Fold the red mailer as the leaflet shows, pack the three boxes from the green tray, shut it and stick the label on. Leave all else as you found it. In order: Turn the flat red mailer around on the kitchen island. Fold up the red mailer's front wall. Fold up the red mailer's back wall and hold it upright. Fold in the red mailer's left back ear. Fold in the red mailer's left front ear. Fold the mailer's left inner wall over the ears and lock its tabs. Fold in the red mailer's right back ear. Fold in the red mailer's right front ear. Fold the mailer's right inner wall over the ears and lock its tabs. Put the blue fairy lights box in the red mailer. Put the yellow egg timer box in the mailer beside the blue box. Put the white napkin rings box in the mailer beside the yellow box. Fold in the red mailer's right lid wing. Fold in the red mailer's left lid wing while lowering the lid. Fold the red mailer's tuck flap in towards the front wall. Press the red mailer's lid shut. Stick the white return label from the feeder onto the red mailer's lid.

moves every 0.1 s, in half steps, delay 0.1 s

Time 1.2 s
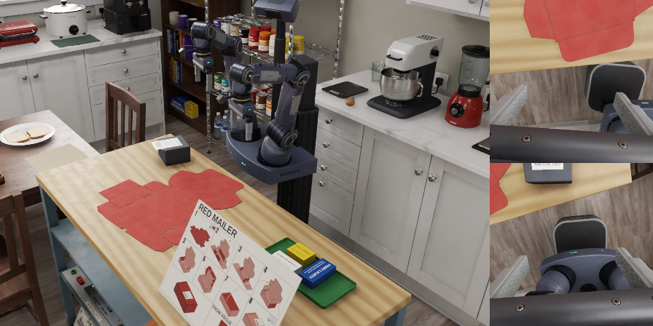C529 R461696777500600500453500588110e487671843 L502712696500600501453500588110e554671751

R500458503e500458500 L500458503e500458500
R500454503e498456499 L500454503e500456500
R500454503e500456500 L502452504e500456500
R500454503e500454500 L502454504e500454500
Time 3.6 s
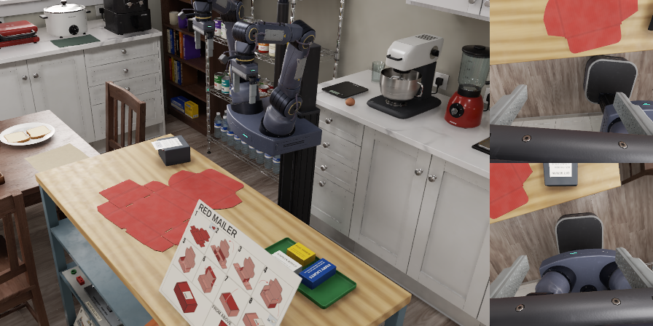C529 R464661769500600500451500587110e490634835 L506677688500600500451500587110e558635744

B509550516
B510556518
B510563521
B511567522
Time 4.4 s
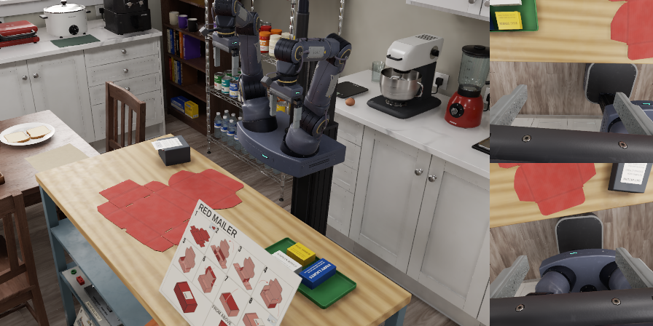C529 R491661711500600501441500581110e508634781 L543677636500600501441499581110e587635698

B511567522
B510561520
B509554518
B509547516
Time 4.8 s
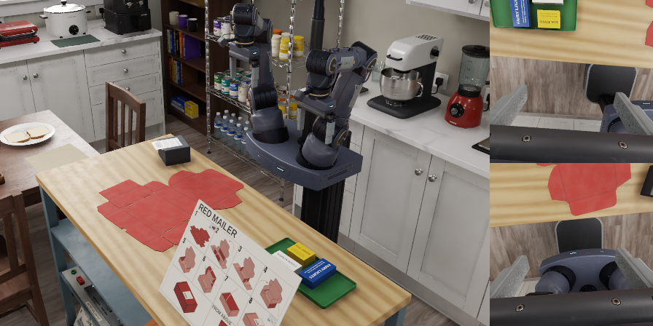C529 R507661684500600501437500577110e520634755 L563677612500600501437499577110e604634677

B507539513
B506531510
B504520507
hold
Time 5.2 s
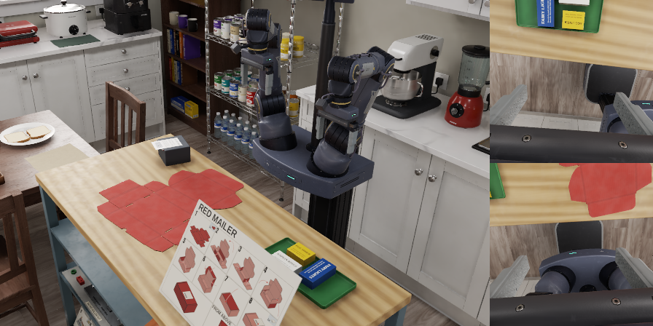C529 R515661670500600501434500575110e527634741 L574677600500600501434499575110e613634666

hold
hold
hold
hold
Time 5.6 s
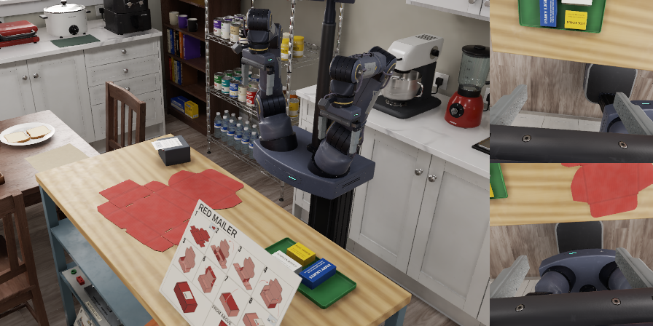C529 R515661670500600500434500575110e527634741 L574677600500600501434500575110e613634666

hold
hold
hold
R468532507 L455526505496500505500
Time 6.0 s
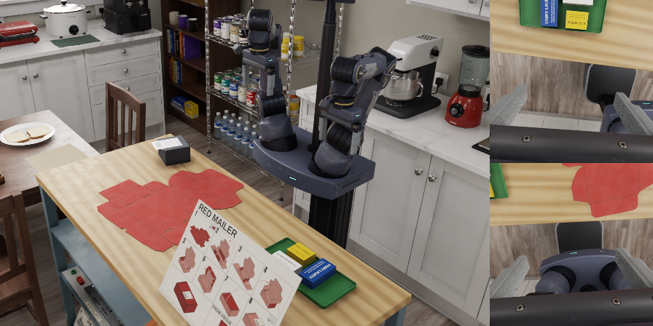C529 R515661670500600500434500575110e527634741 L574677600500600501434500575110e613635666

R436568512498498499500 L409556503492498509500
R414586517498498499500 L381570506491498511500
R415584516498496499500 L381568506491498511500
R419582514 L384568506491498511500
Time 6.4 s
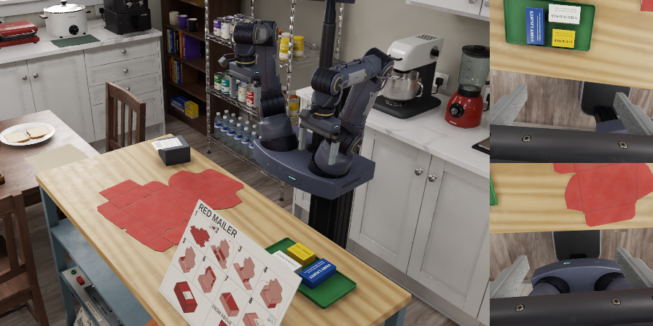C529 R500677672501600500433501574110e521633746 L553690600494600495433499574110e609635662

R419584514 L384570506490498512500
R420580515497498500500 L387566506490498512500
R419582517497496500500 L387568506490498512500
R419582514 L384568506491498511500
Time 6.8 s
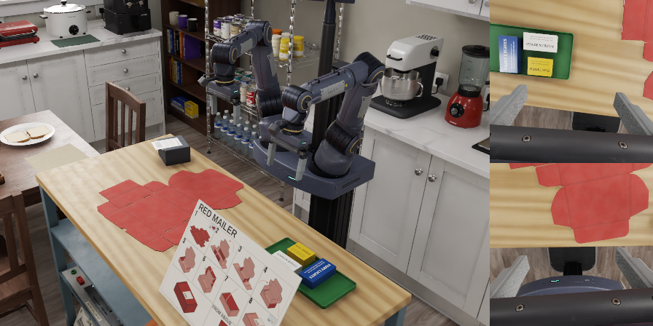C529 R484694675501600499431502573110e515633747 L530705601487598489432499573110e599638656

R419582514498498499500 L384568506491498511500
R419584514498498499500 L384568503490498512500
R419584514 L385568504490498512500
R419582514497498500500 L385568504490498512500
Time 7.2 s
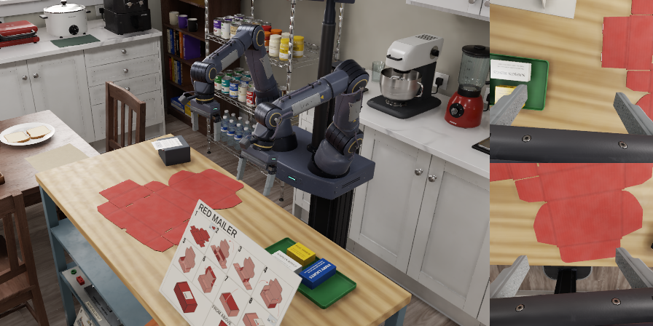C529 R467712677502600498430503572110e507637743 L507719602480596483431498572110e585643649

R418584515497496500500 L382568505490498512500
R419582514 L387566503490498512500
R420582512500498500500e452540461 L385568504490498512500
R420584512500498500500e449546461 L385568504490498512500
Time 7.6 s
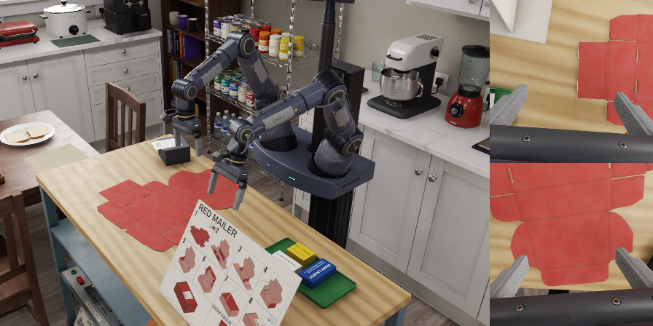C529 R449730679503600498429504570110e497644736 L483734602473593477430498571110e566651646

R420582512497496500500e444550467 L388566504490496512500
R420582515 L387568503490496512500
R422580514 L387568503490498512500
R420582512500498500500 L388568501490498512500
